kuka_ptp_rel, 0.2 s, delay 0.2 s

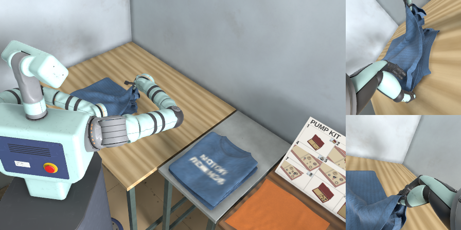R joints 55 52 -52 86 59 -43 70, 636 -184 112, 17 42 -89, 98 -3 18, 0, tips 12 34 105, 19 41 105, 3 41 106. L joints 74 10 -86 92 75 -125 162, 422 -64 32, 5 2 -100, -94 -33 -5, 44, tips 13 -11 104, 18 -68 105, 4 -68 105. Torso joints 260. Base. Camera -647 -492 1174, 72 5 -69, 12 -99 5

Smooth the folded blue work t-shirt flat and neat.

L: PTP_REL {A1 -0.38, A2 -0.06, A3 0.02, A4 -0.54, A5 -0.36, A6 0.54, A7 0.13}
L: GRIP(43.9)
